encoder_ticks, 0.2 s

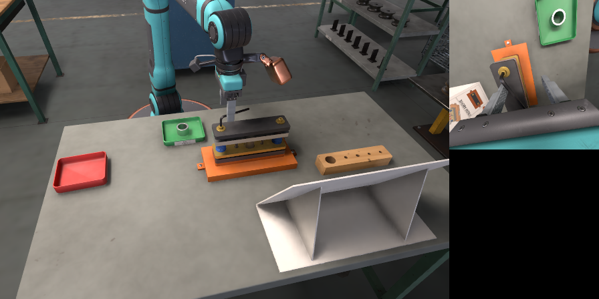R joints -33 4 91 0 85 -75, 596 343 183, 0 -1 -100, -95 -30 0, 71. Camera 1274 382 668, -72 -5 -69, -8 100 1
1674,2088,3086,2042,3019,1200,71

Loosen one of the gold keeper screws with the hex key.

1713,2059,3119,2047,3013,1291,71
